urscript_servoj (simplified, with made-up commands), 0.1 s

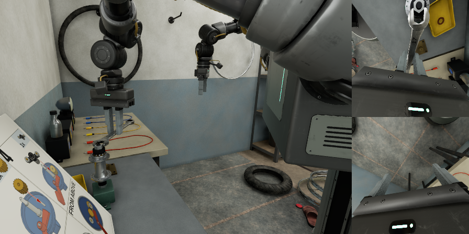R joints -18 125 14 117 -67 26 133, 396 -494 1008, 0 0 -100, 0 100 0, 110. L joints 119 5 -122 88 -61 29 88, 558 79 960, 1 0 -100, 100 9 1, 17. Torso joints 666. Camera 231 546 1146, 28 -92 -26, -96 -29 1
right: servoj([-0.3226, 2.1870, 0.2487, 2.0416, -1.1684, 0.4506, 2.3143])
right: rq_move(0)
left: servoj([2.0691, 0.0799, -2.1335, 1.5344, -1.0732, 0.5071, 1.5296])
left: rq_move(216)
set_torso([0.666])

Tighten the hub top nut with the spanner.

right: servoj([-0.3218, 2.1865, 0.2490, 2.0442, -1.1684, 0.4496, 2.3164])
left: servoj([2.0472, 0.0309, -2.1277, 1.4975, -1.0647, 0.5175, 1.6231])
left: rq_move(255)
